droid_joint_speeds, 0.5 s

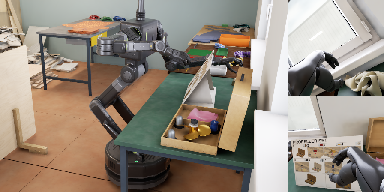R joints 142 87 -141 135 79 -28 68, 392 -196 1042, 7 71 -70, 100 -1 8, 30, tips 15 25 124, 23 70 126, 6 69 125, -10 40 66, -22 39 60. L joints 22 19 -4 89 -5 -21 28, 655 321 900, 77 3 -64, -63 -12 -76, 40, tips 15 -19 125, 24 -74 125, 6 -74 125, -10 -40 66, -21 -39 60. Torso joints 284. Base. Camera 944 -2052 1556, -37 86 -36, 91 41 2

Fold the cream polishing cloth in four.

[0.00, 0.00, 0.00, 0.00, 0.00, 0.00, 0.00, 0.69, 0.000, 0.000, 0.000, 0.000, 0.000, 0.000, 0.000, 0.000, 0.000, 0.000, 0.000, 0.000, 0.000, 0.000, 0.000, -0.26, 0.01, 0.08, 0.26, -0.01, -0.02, 0.01, 0.59, 0.000, 0.000, 0.000, 0.000, 0.000, 0.000, 0.000, 0.000, 0.000, 0.000, 0.000, 0.000, 0.000, 0.000, 0.000, 0.000, 0.000, 0.000, 0.000]
